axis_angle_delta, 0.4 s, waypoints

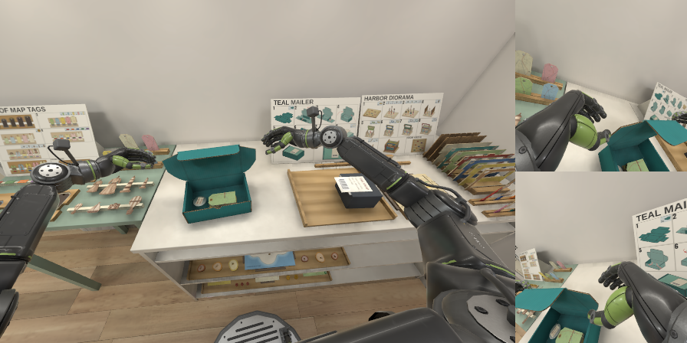R 602 -165 1044, 6 86 -50, 100 -7 0, 55, tips 15 12 124, 21 82 125, 4 82 125, -12 83 122, -28 85 109. L 628 244 1022, 0 -92 -40, -100 0 0, 22, tips 15 -28 124, 21 -65 126, 4 -66 126, -13 -66 121, -28 -68 110. Base. Camera 104 -18 1404, 71 -16 -69, -22 -98 0

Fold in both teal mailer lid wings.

right position: 0.5 -0.6 -2.5; rotation: 0.98 -0.07 -0.20 6.1; gripper: 5.5; thumb: 0.0 0.0 0.0; index: 0.0 0.0 0.0; ring: 0.0 0.0 0.0; little: 0.0 0.0 0.0
left position: 0.1 0.0 0.0; rotation: 0.25 -0.97 0.01 0.1; gripper: 2.3; thumb: 0.0 0.0 0.0; index: 0.0 -0.1 0.0; ring: 0.0 0.0 0.0
base: 0.0 0.0 0.0
